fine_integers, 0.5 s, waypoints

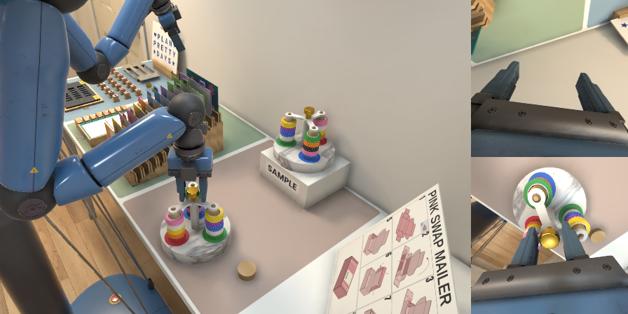R 263 -233 1004, 0 0 -100, 78 -62 0, 39. L 574 349 1166, 44 11 -89, 36 89 29, 94. Base. Camera -50 -795 1573, 50 64 -58, 79 -61 1
26254,-23264,100367,-28302,-13599,31,3949,57409,34923,116569,5861,26447,2939,9400,0,0,0

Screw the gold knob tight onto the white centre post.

26690,-23684,104500,-28304,-13609,35,3949,57426,34992,116612,5861,26448,2937,9400,10,38,3
